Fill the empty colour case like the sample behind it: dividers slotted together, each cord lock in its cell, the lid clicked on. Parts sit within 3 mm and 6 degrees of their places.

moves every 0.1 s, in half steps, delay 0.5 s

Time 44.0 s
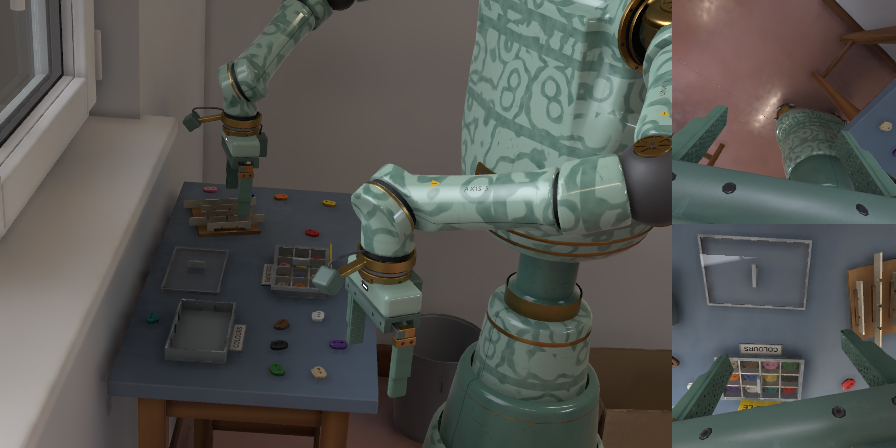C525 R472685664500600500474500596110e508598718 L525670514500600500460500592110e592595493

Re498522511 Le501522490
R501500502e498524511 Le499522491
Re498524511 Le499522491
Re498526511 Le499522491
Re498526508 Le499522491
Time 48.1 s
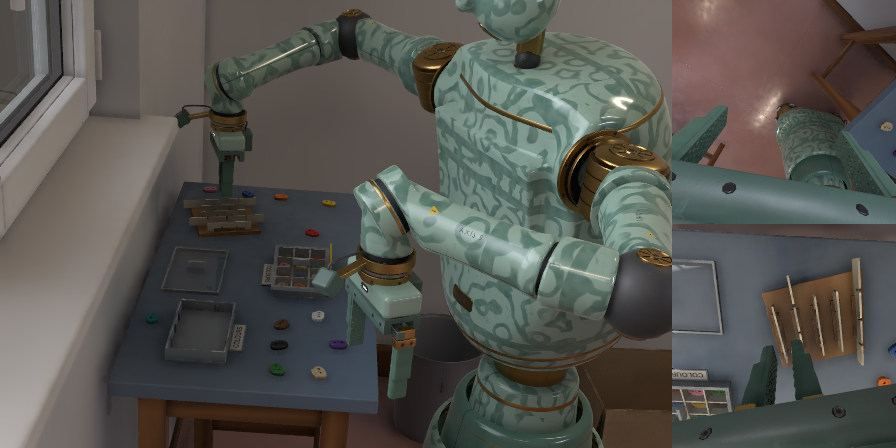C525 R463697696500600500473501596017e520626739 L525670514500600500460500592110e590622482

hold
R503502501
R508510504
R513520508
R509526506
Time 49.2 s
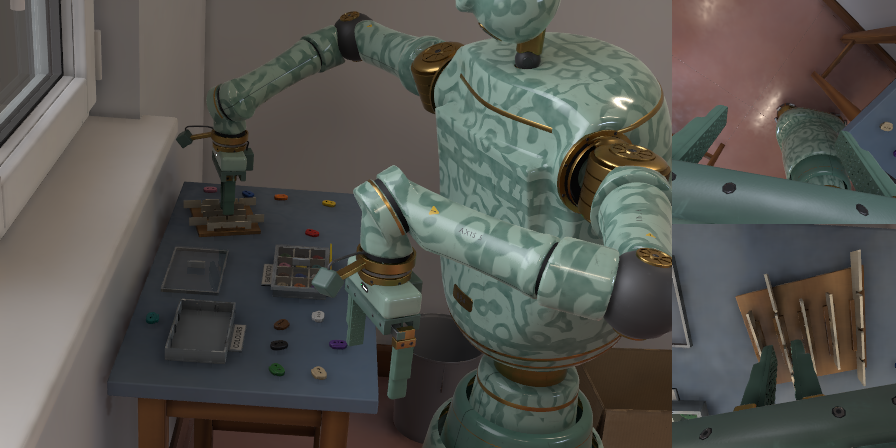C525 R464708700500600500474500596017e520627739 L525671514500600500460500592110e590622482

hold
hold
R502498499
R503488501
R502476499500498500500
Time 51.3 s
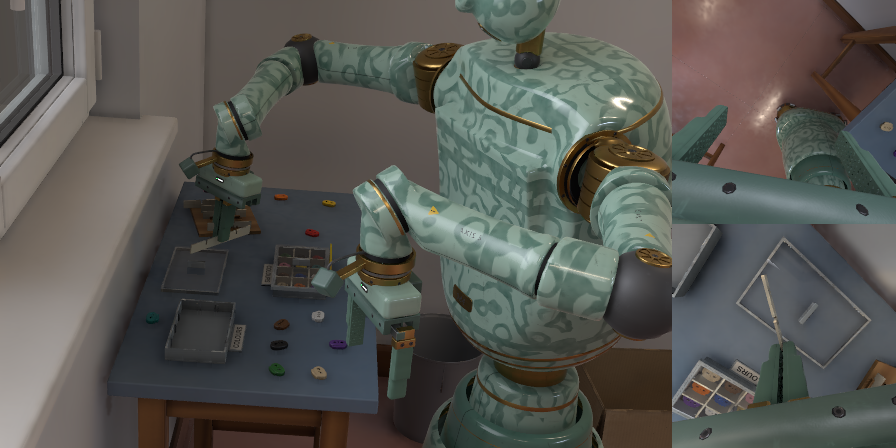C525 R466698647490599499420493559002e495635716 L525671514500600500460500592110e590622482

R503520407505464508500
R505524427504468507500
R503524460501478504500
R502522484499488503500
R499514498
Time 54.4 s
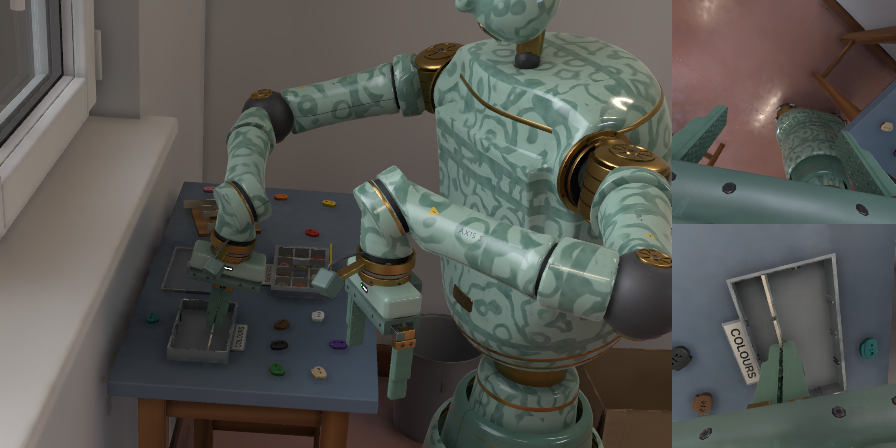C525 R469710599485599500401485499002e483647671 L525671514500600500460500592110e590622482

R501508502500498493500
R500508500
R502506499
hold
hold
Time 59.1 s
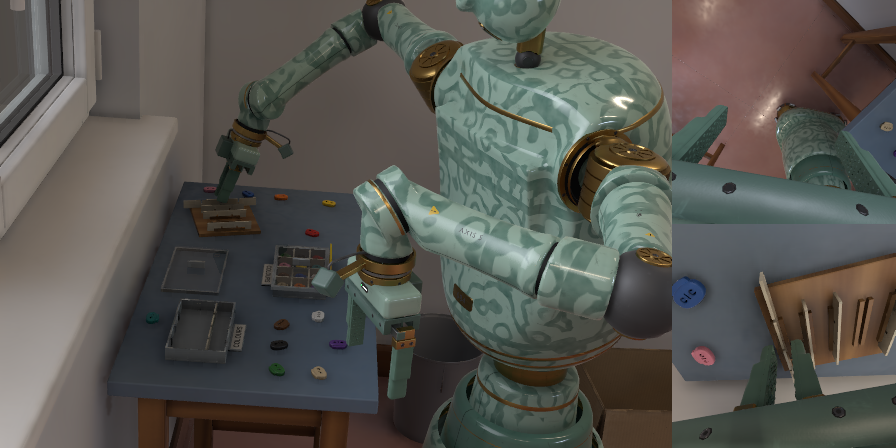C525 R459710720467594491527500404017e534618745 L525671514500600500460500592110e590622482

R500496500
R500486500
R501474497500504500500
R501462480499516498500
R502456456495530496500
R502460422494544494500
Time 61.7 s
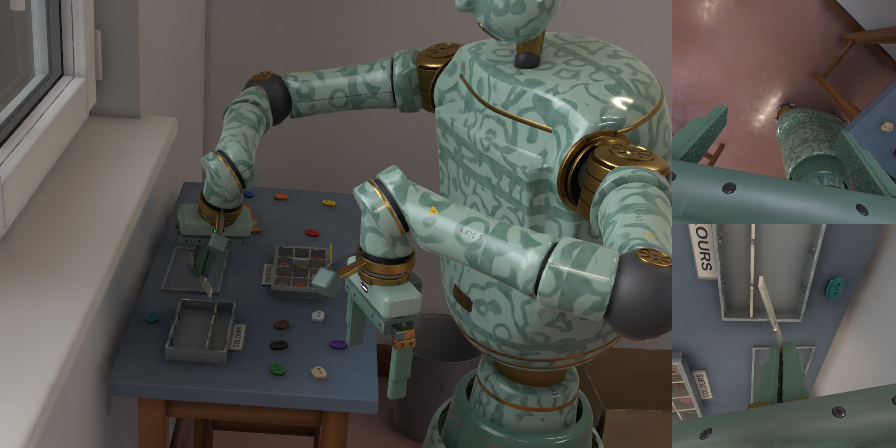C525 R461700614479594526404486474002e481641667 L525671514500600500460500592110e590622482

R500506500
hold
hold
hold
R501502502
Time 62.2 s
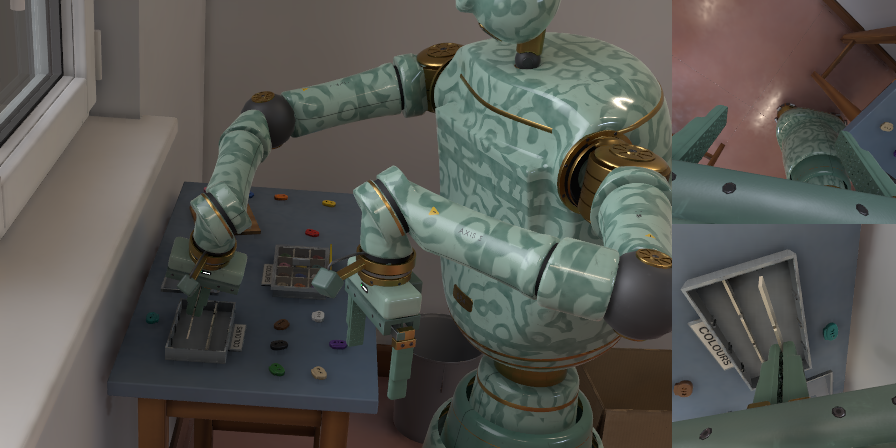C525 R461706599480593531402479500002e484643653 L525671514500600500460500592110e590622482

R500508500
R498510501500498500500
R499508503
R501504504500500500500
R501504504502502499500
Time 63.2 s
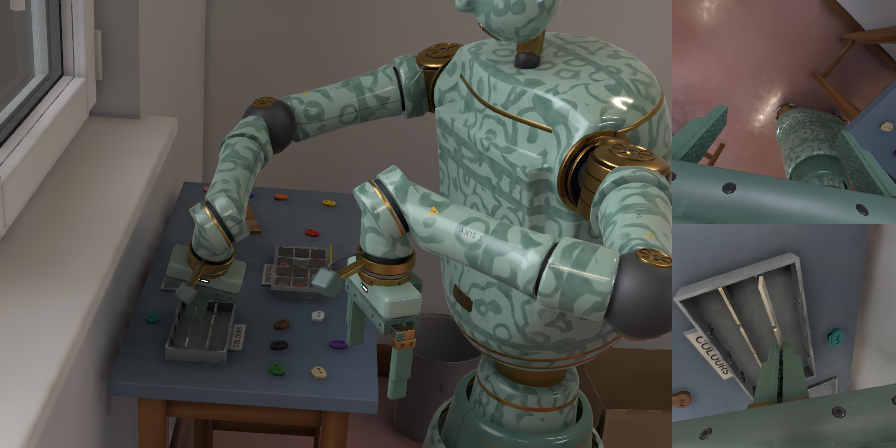C525 R461709600481593531402480501002e484644653 L525671514500600500460500592110e590622482

R506502501497502499500
R507502500498500497500
R503500501500496493500
R500500500502494492500
R497500499501494490500
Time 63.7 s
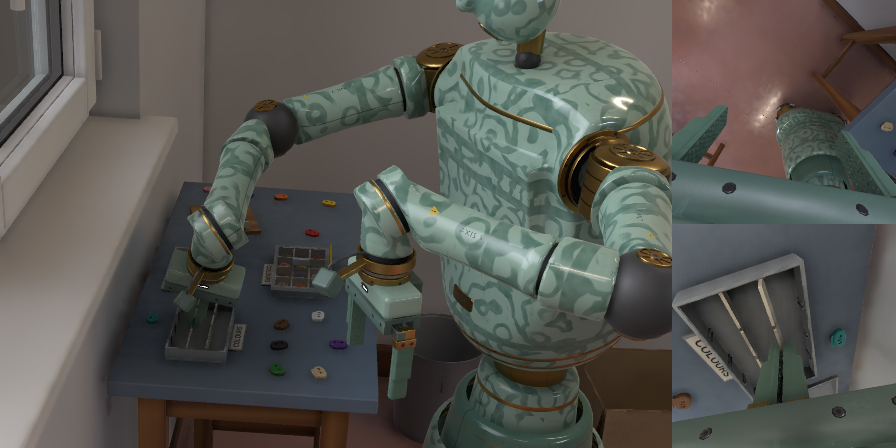C525 R461710600481592535402480501002e485645650 L525671514500600500460500592110e590622482

R496500501500498488500
R494500502498502487500
R496500501498506487500
R498504501498504487500
R500508500500500486500
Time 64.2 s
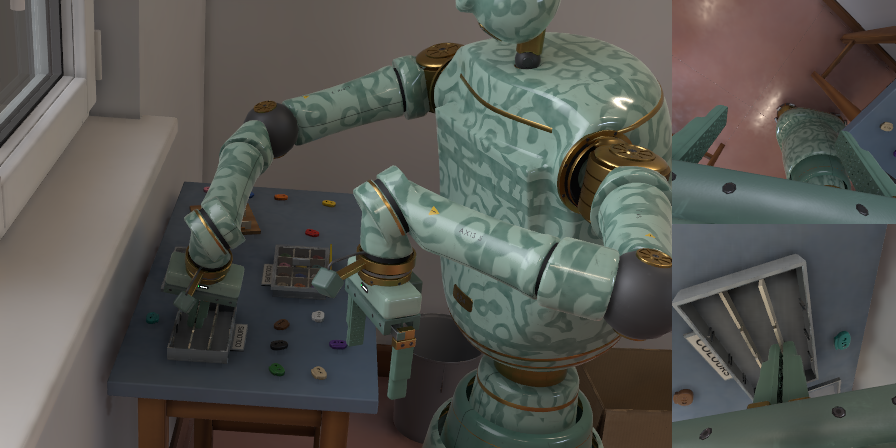C525 R461710600485593535401485499002e485645650 L525671514500600500460500592110e590622482

R503510501
R503510501
R501506502500500500500
hold
hold
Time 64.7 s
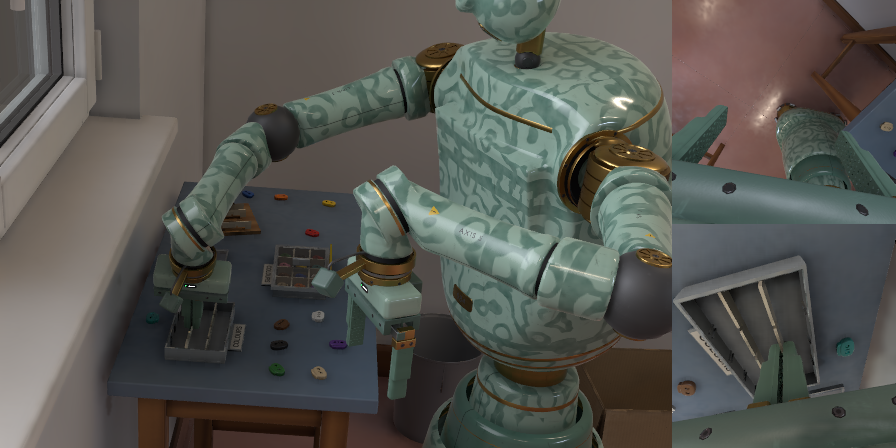C525 R460711600498594534400498501002e486646648 L525671514500600500460500592110e590622482

R500500500500500500511
hold
hold
hold
R501496502
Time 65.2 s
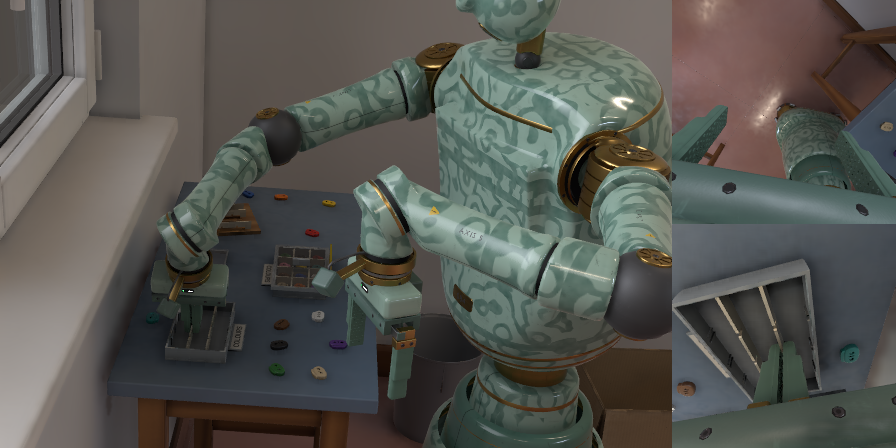C525 R461713600501594535400500500002e487647647 L525671514500600500460500592110e590622482

R501484502
R504474507498504501503
R514468529494518506500
R527468559490530511500
R533472591489538512500
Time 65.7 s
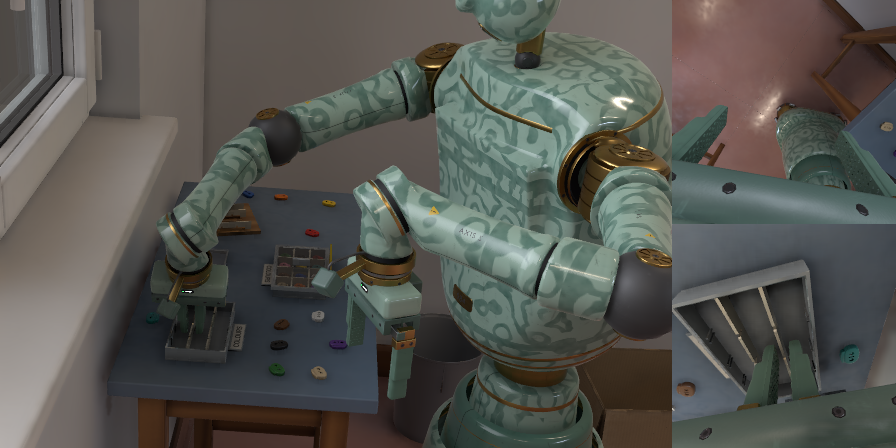C525 R460713600501594535400501500013e487647647 L525671514500600500460500592110e590622482

R535480608488542510500
R533486620488544510500
R531490623489544509500
R525492625490544507500
R518496627490542507500
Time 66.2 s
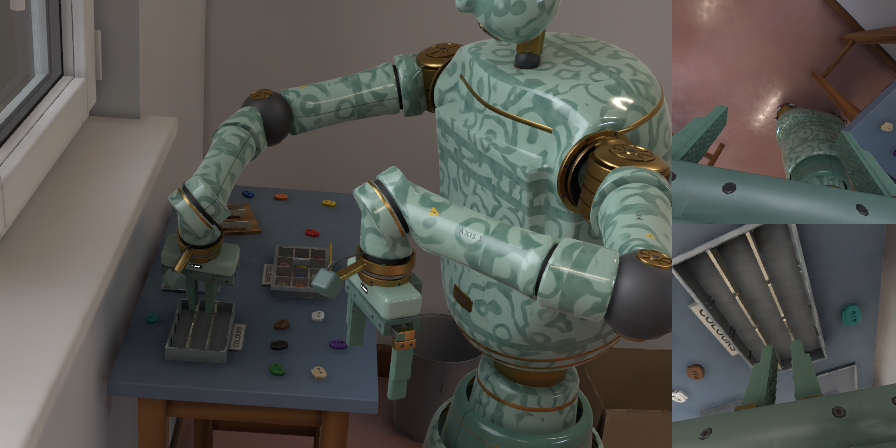C525 R464706608500595530401495515016e483643658 L525671514500600501460499592110e590622482

R511498627490542507500
R505498628489544505500
R498500628489544505500
R491502625489544505500
R486506621489544505500
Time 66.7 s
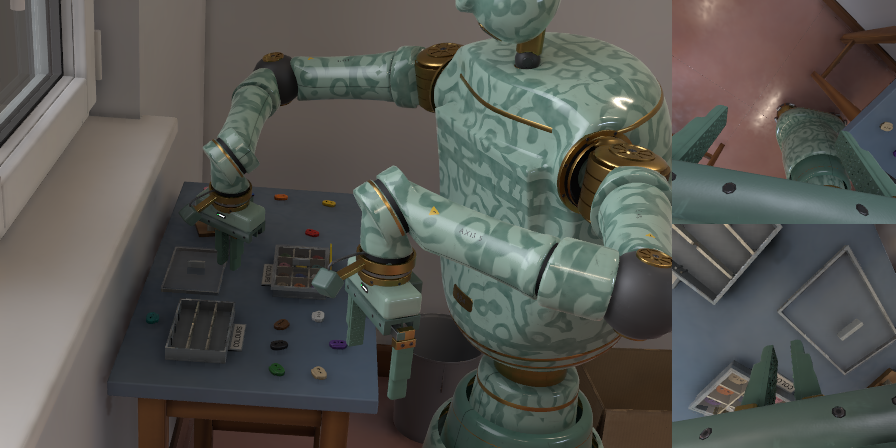C525 R471703640500598519416490553016e485638696 L525671514500600501460499592110e590622482

R481508617489544502500
R480510597489538502500
R480512571491532501500
R489516541496522501500
R495516518498514501500
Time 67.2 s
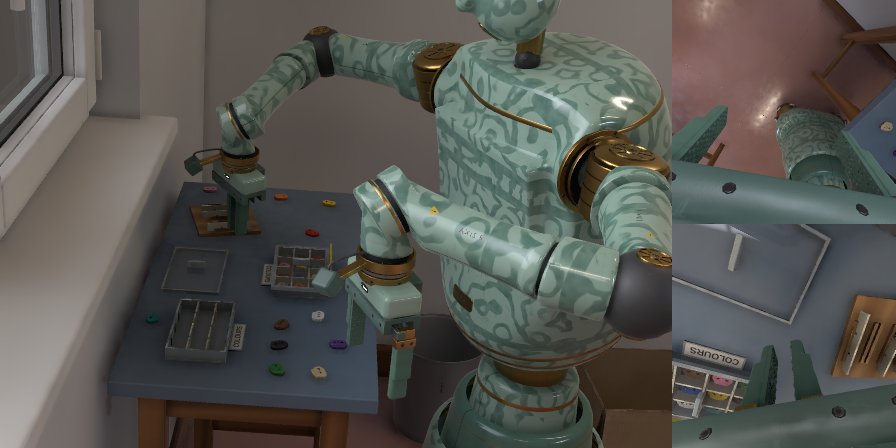C525 R471703674500600508445493583016e505632728 L525671514500600501460499592110e590622482

hold
R500502500
hold
hold
R499508498
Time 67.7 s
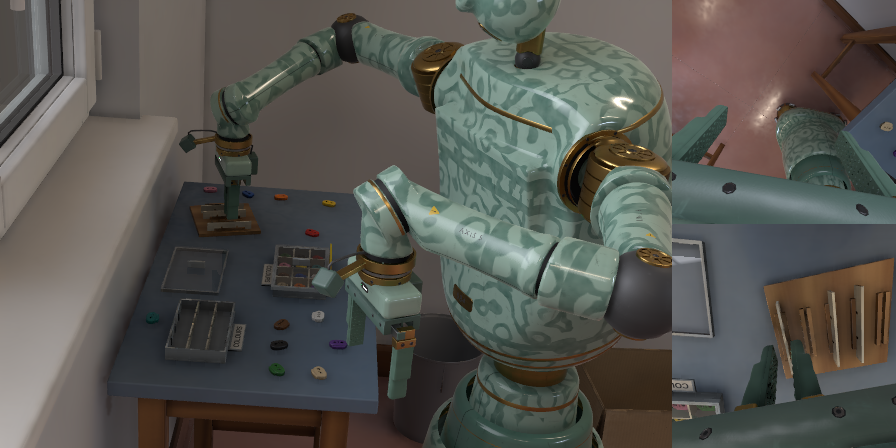C525 R467707694500600500472500596016e518627738 L525671514500600500460500592110e590622482

R496518498
R497520499
R500516500
R503508501
R503502501500500500484
R500500500
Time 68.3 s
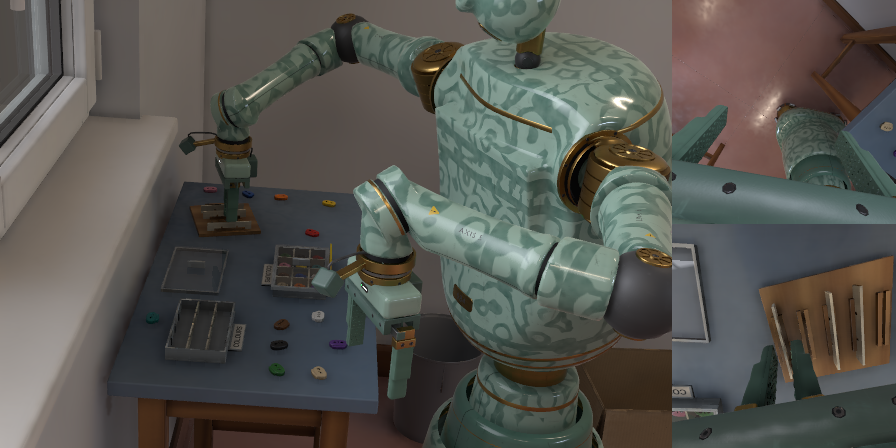C525 R466708694500600500473500596016e518628738 L525671514500600500460500592110e590622482

R500500500
hold
R500498500
R500488500
R501476494498500501500
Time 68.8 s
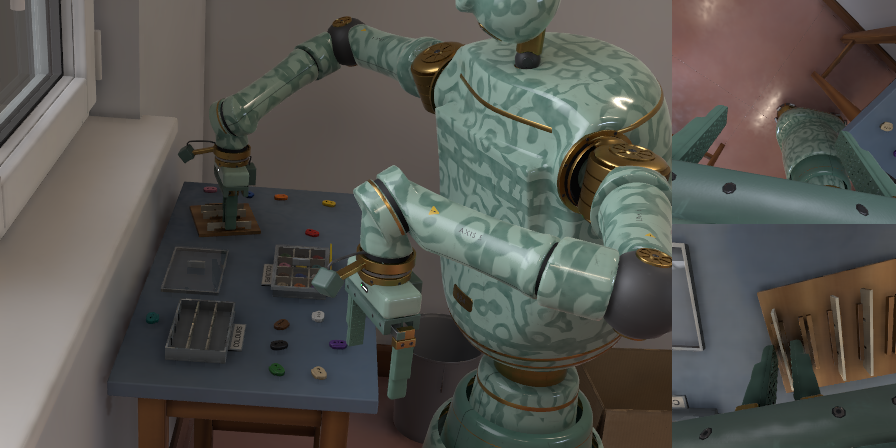C525 R466712694500600500473500596002e517629737 L525671514500600500460500592110e590622482

R500466471496502501500
R500462442496506501500
R499470407494508502500
R497480382491510501500
R497486371491510501500
R498490370494508502500
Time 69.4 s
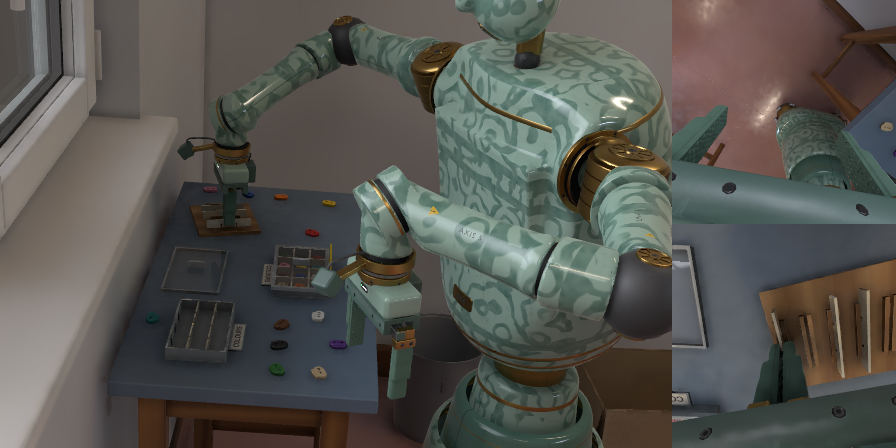C525 R466710693500600500473500596002e517628737 L525671514500600500460500592110e590622482

R499492367494508502500e431520428
R499494367491510501500
R498496370491510501500
R498498370491508501500
R497500368492508503500
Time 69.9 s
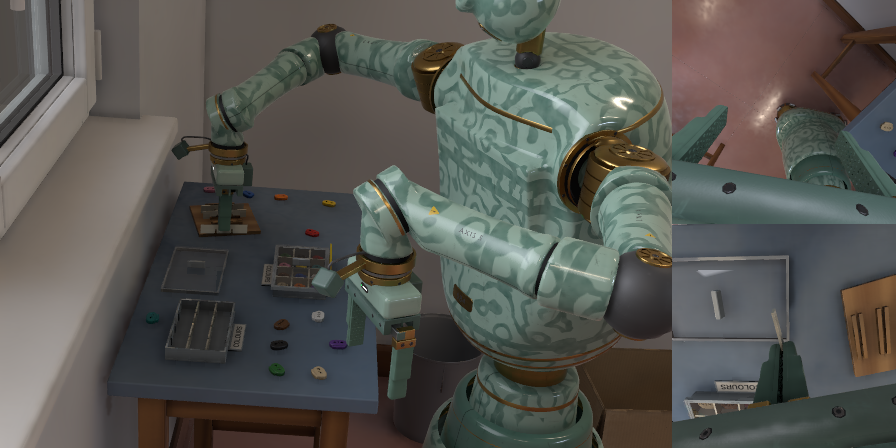C525 R465703668499600494481506598002e507633729 L525671514500600500460500592110e590622482

R499502367491508501500
R498504370491508501500
R496506373491508501500
R498510387491508501500
R500512409492508503500
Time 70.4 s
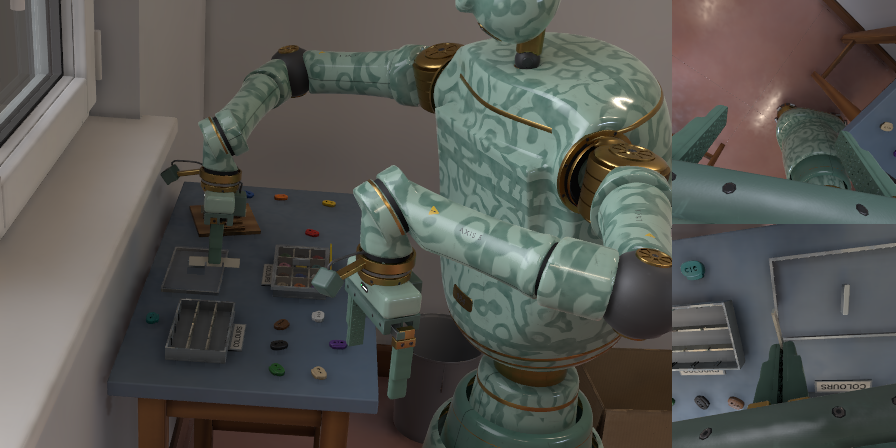C525 R465702633497599488488511599002e490638707 L525671514500600500460500592110e590622482

R500516445494506502500
R498518475496504501500
R497514492
hold
hold
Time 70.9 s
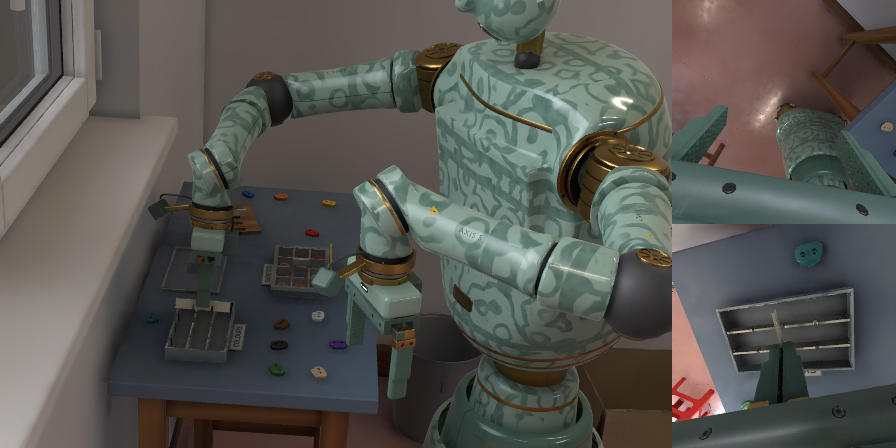C525 R464703598496598482496518598002e482643679 L525671514500600500460500592110e590622482

R501498502
hold
R499502503
R498506504
R498508504502502499500
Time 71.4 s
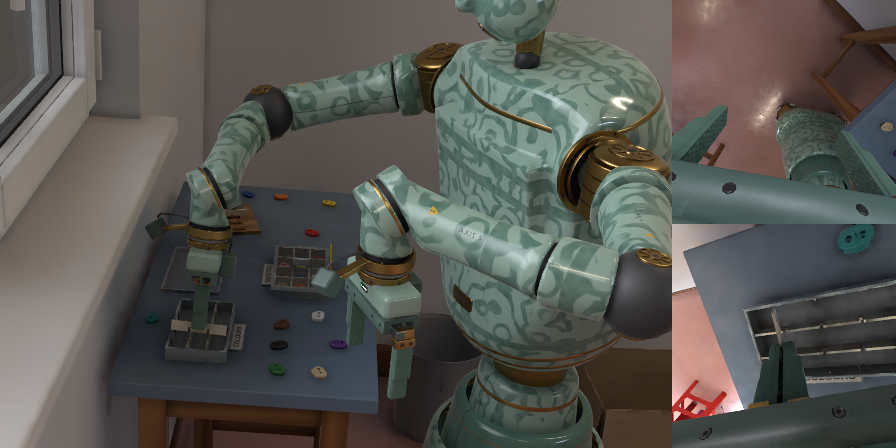C525 R464707590494598479499521598002e482645672 L525671514500600500460500592110e590622482

R501508502
R504506499500500500500
R507504500499498498500
R504504499498498494500
R502506499498498489500
R500506500500498493500
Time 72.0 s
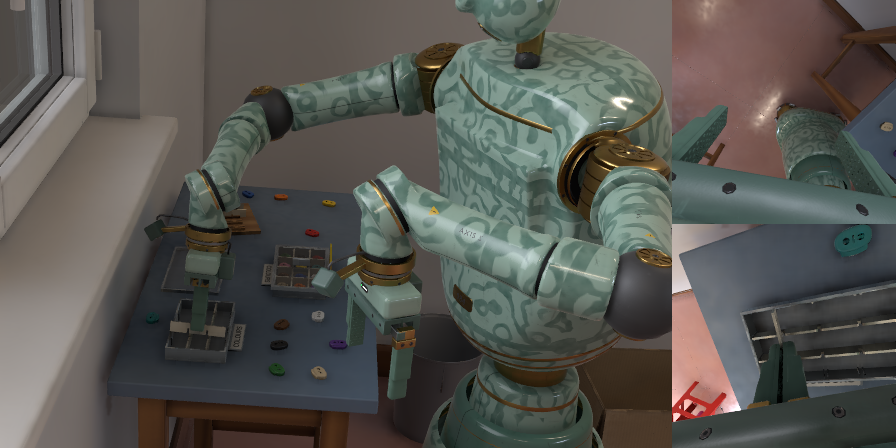C525 R464708591495598480500520598002e482646672 L525671514500600500460500592110e590622482

R498504501501498497500
R498502504500496500500
R499502506500496500500
R500502507503498501500
R500502507506504498500
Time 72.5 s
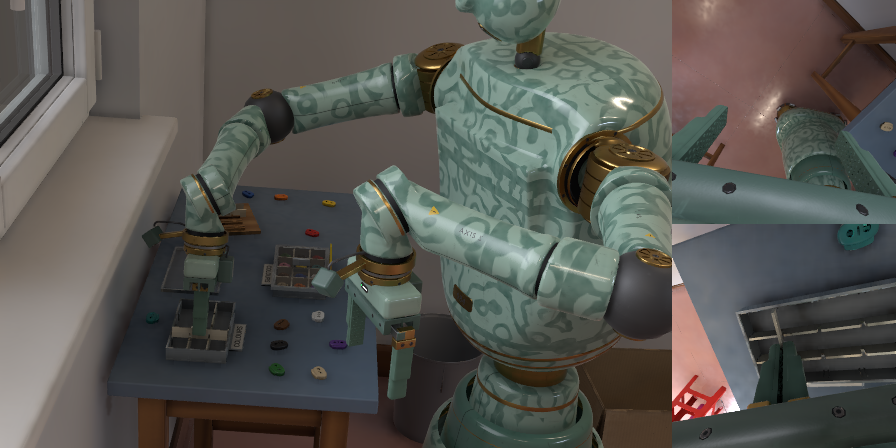C525 R464710590500598479499521598002e483647672 L525671514500600500460500592110e590622482

R501502504508508497500
R502500499509510499500
R501500494512508500500
R500500493513502501500
R501500494513494501500
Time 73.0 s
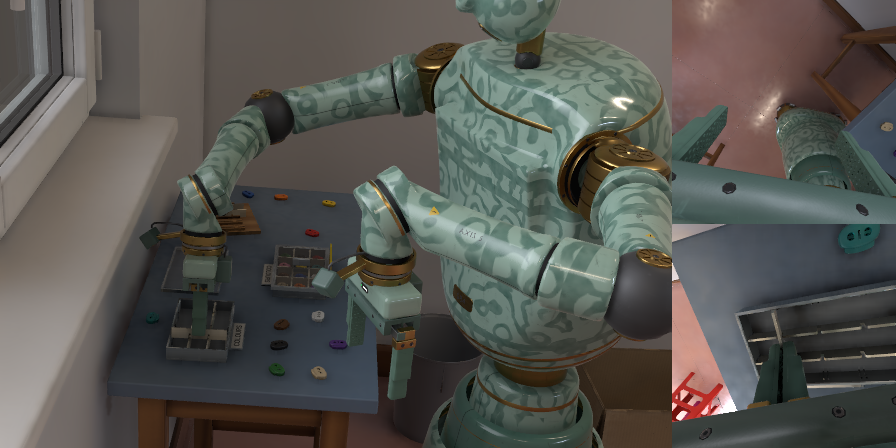C525 R464710591501598481499519598002e483647671 L525671514500600500460500592110e590622482

R501502497514490500500
R500504500514494500500
R500508500513500501500
R501510502507502500500
R501508502503502501500
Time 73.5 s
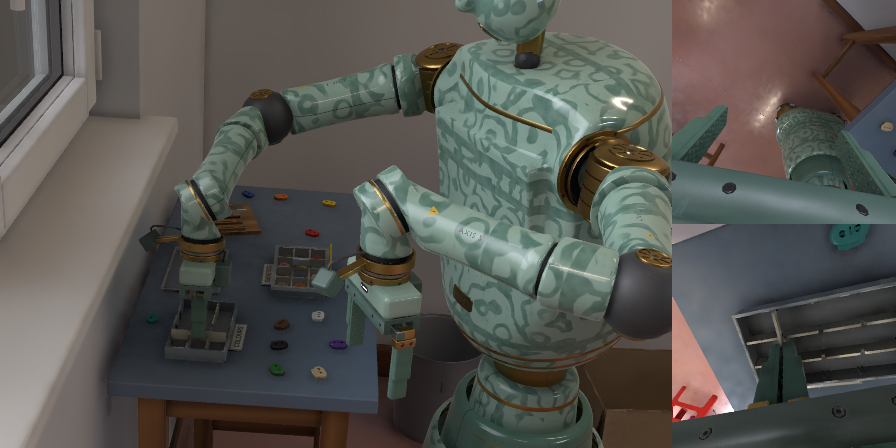C525 R464711590500599490503510599002e482646666 L525671514500600500460500592110e590622482

R501504502
hold
hold
R500500500500500500512
hold
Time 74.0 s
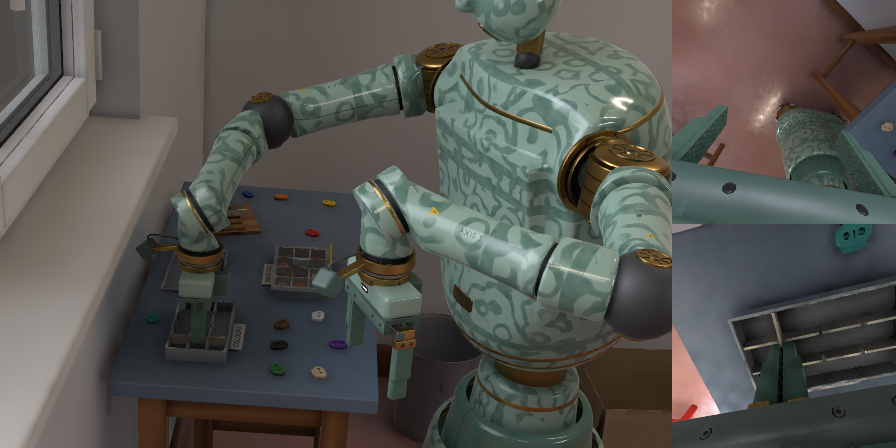C525 R464713590501600500500500600002e483645659 L525671514500600500460500592110e590622482

hold
hold
R503492501
R503480501
R500470519500498500503
R500466548500496500500
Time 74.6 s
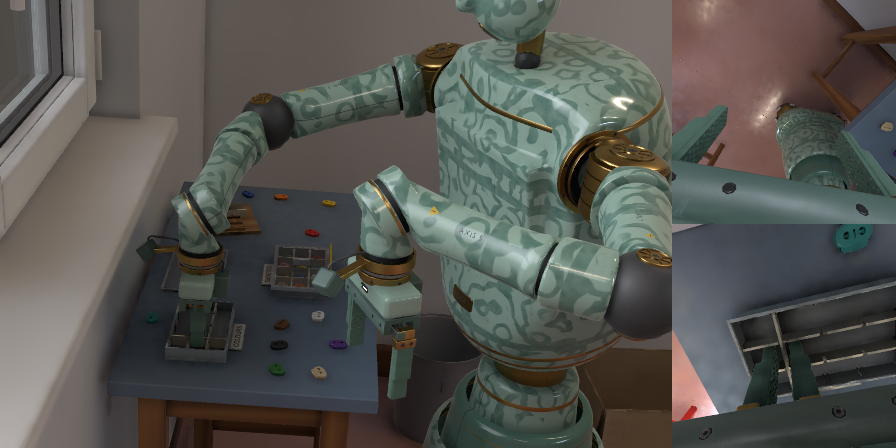C525 R464713590500600500500500600014e483645659 L525671514500600500460500592110e590622482

R499470582500494500500
R499476608500492500500
R499482625500490500500
R499488630502490499500
R500492631502492499500
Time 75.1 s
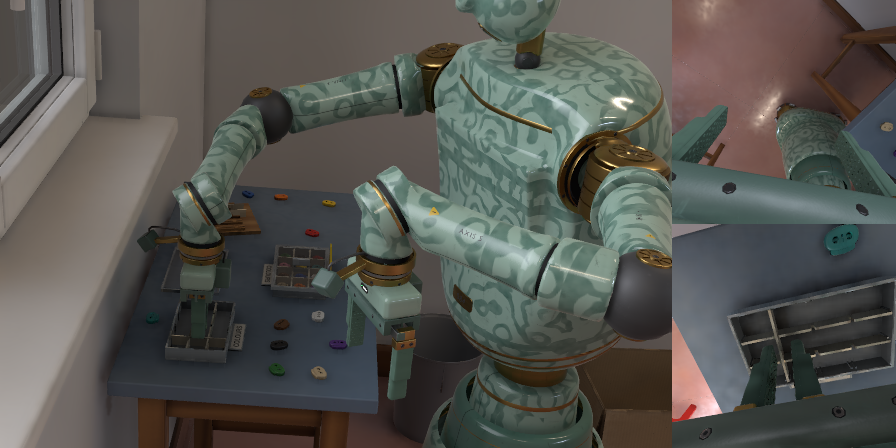C525 R464709593500600500499500600017e482643661 L525671514500600501460499592110e590622482

R500494631502492499500
R500494634502492499500
R498496635502492499500
R498498633500492500500
R498500633500492500500
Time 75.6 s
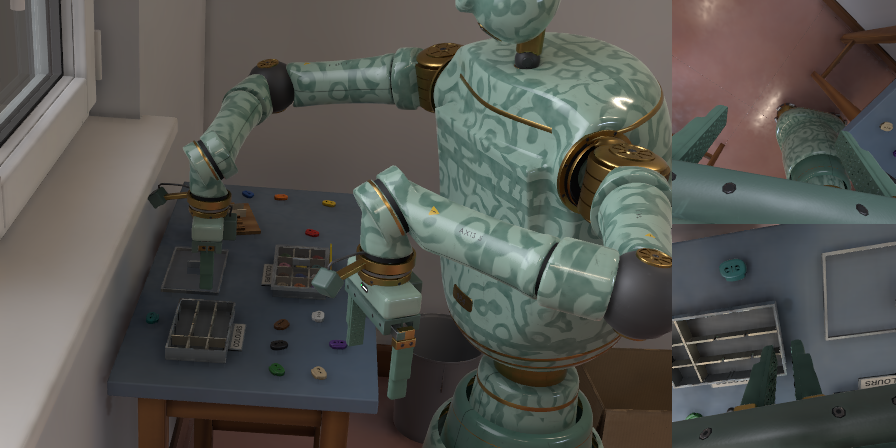C525 R463704623500600500491500600017e483639689 L525671514500600501460499592110e590622482

R500502631502494499500
R501502633502494499500
R498504633500492500500
R498506633500492500500
R499508618502492499500
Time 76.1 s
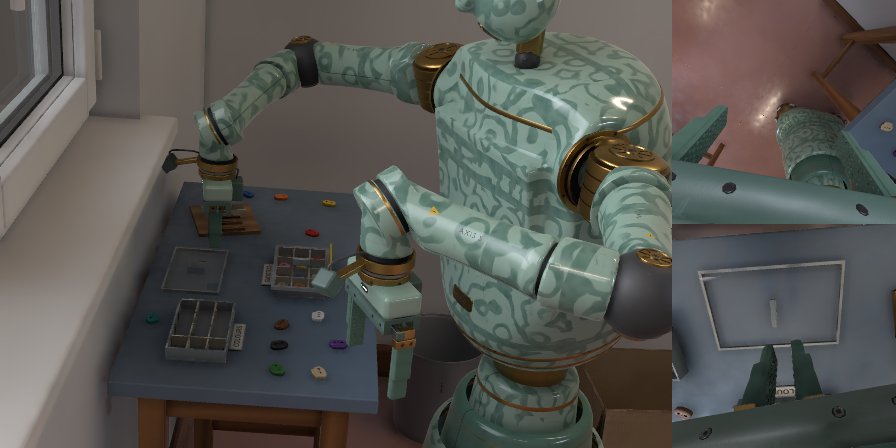C525 R463703658500600499484501599017e497635718 L525671514500600501460499592110e590622482

R501510600503492501500
R501514571501494502500
R501518538500496500500
R499514517
R501506504
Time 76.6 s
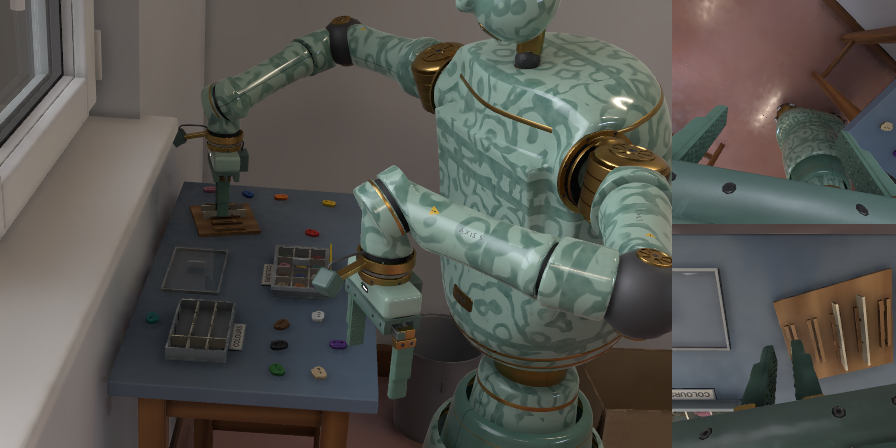C525 R462704694500600499478501597017e515629736 L525671514500600500460500592110e590622482

hold
hold
hold
R500508500
R500518500501500502500
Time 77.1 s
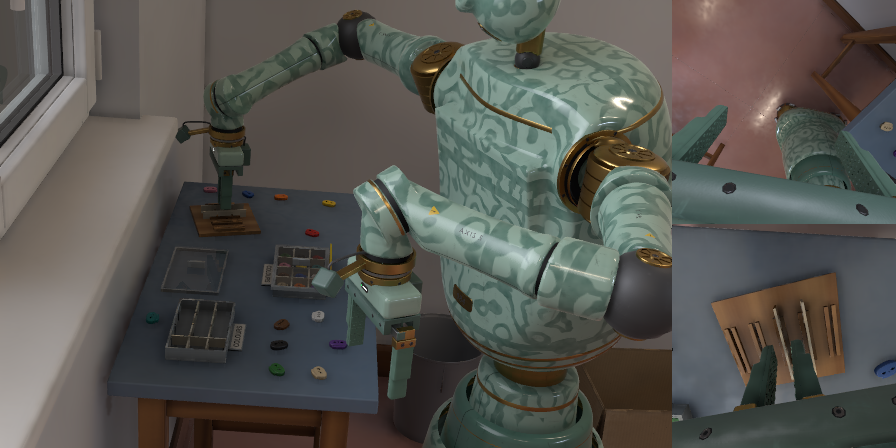C525 R462708707500600499473501596017e521626740 L525671514500600500460500592110e590622482

R501520502
R500516500
R500508500
R500504500500500500484
hold
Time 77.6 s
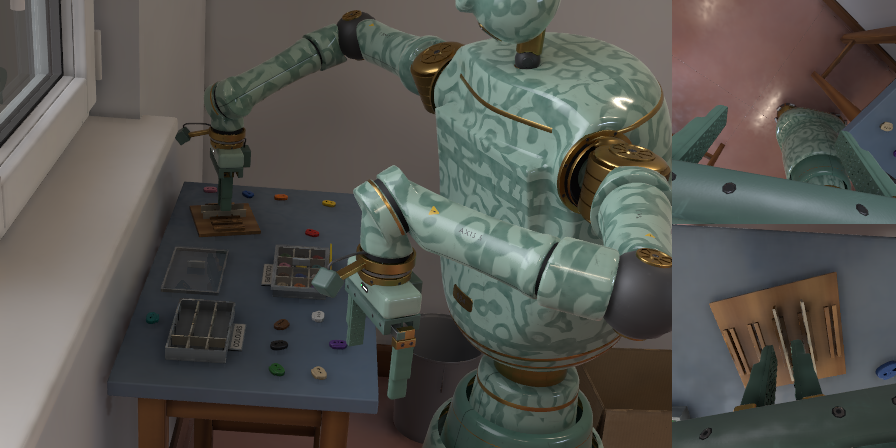C525 R462710707500600500473500596017e521627739 L525671514500600500460500592110e590622482

hold
hold
R500496500
R502486499
R501474494
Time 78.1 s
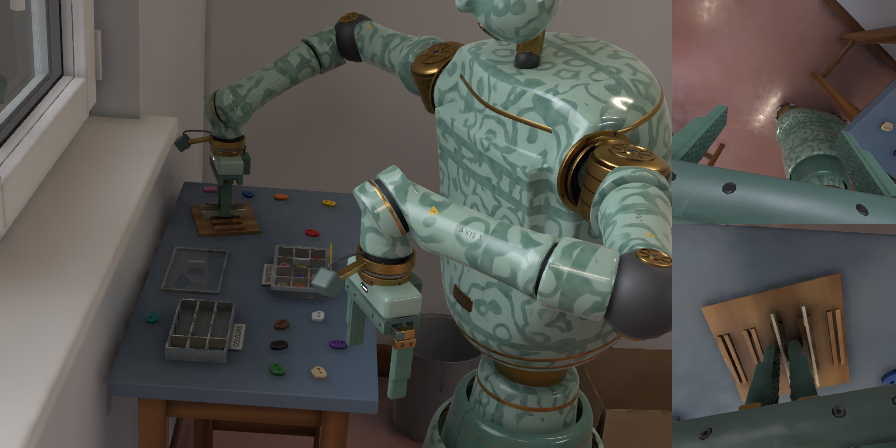C525 R462712707500600500473500596002e520627739 L525671514500600500460500592110e590622482

R502466470498502501500
R502464437494506502500
R502470401493508500500
R501478377493508500500
R502486367492510503500e443520461
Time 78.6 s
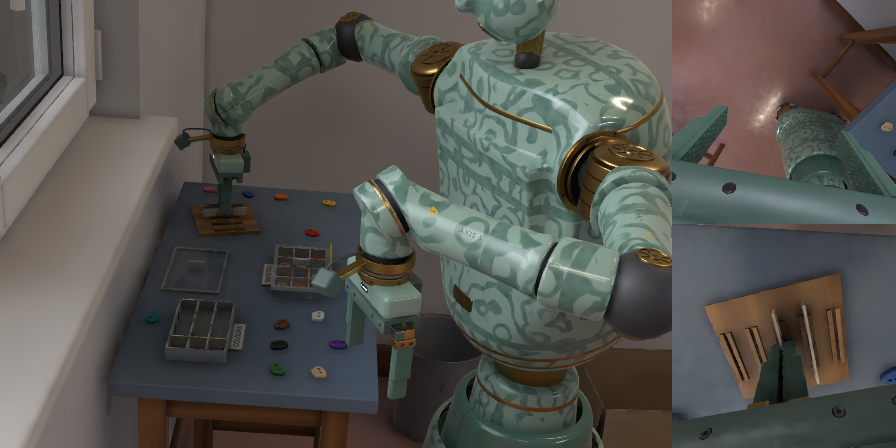C525 R462709706500600500474500596002e521627739 L525671514500600500460500592110e590622482

R502492367492510503500e438516452
R501492363491508501500e434522443
R504496364493508500500e433526434
R503498366493508500500
R502498365491508501500
